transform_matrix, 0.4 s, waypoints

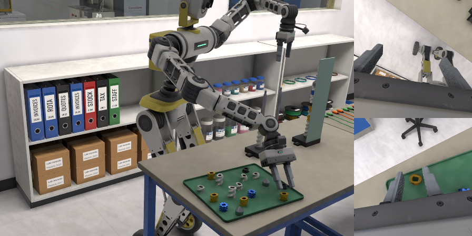R 680 -366 61, 55 -39 -74, -58 -82 0, 36. L 378 317 333, 0 0 -100, 0 -100 0, 110. Base. Camera 1030 -1572 741, -51 78 -36, 83 56 4
right matrix: 0.609 -0.576 0.546 0.680 -0.428 -0.818 -0.385 -0.366 0.668 0.001 -0.744 0.061; gripper: 0.036
left matrix: 1.000 0.000 0.001 0.378 0.000 -1.000 0.000 0.317 0.001 0.000 -1.000 0.333; gripper: 0.110
base: 0.000 0.000 0.000

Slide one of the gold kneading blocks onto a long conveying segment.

right matrix: 0.608 -0.575 0.547 0.680 -0.427 -0.818 -0.385 -0.366 0.669 0.001 -0.743 0.023
left matrix: 1.000 0.000 0.000 0.378 0.000 -1.000 0.000 0.317 0.000 0.000 -1.000 0.333
